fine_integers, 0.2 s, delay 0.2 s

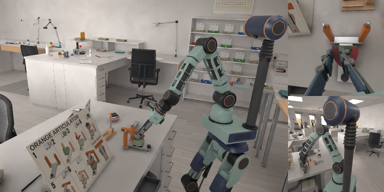R 575 11 96, 53 -22 -82, -37 -93 0, 18. Base. Camera 925 1086 701, -31 -90 -32, -95 31 5
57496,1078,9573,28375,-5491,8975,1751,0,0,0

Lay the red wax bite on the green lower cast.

57510,1081,8895,28375,-5488,8972,1382,-15,-14,1
